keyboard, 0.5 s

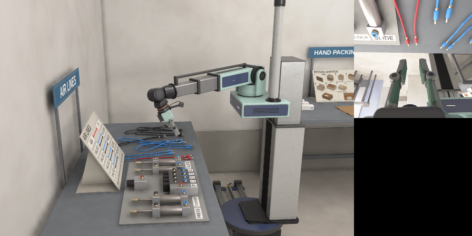R -10 616 1830, 44 89 7, -15 0 99, 25. Base. Camera 1591, 0 28 96, 100 1 0

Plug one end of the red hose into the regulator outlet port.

> d12 f77 s14 i2 q3 l10
